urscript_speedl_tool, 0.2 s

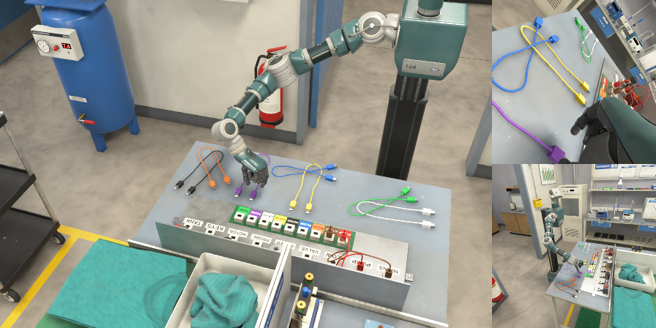R -28 1149 1136, -6 98 -21, 95 -1 -32, 22, tips 15 21 124, 15 72 125, 6 44 74, -10 40 66, -22 39 59. Base. Camera 2003, -4 68 73, 100 5 0

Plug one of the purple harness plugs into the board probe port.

speedl(in_tool([-0.007, -0.006, 0.094, 0.00, 0.00, 0.00]), a=5)
rq_move(202)
set_thumb([-0.001, 0.010, 0.000])
set_index([0.000, -0.010, 0.000])
set_middle([0.000, 0.000, 0.000])
set_ring([0.000, 0.000, 0.000])
set_little([0.000, 0.000, 0.000])
set_base([0.000, 0.000, 0.00])
